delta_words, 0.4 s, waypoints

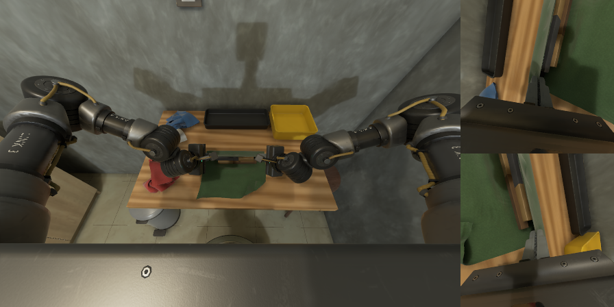R 135 557 373, -29 69 66, 1 -69 73, 2. L -92 550 371, 31 72 62, -2 66 -76, 2. Base. Head 0 55. Camera 602, 0 82 57, 100 0 0

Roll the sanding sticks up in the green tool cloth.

R down 2 tipaway 1 close 1 L left 2 down 13 tipaway 4 tipright 1 open 3 B500500500
